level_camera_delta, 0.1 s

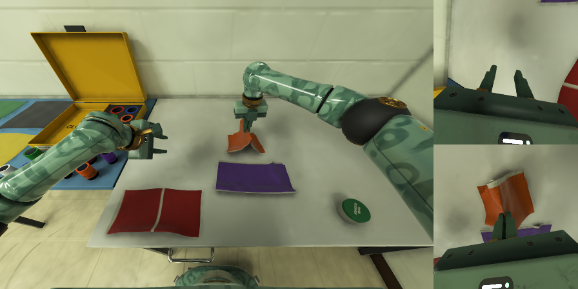R 122 403 440, 1 100 -1, 100 -1 6, 4. L -191 386 340, 30 79 53, 0 56 -83, 39. Base. Head 0 49. Camera 1300, 0 75 66, 100 0 0

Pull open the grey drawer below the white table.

R500475497500500500496 L500500500 B500500500 E500500
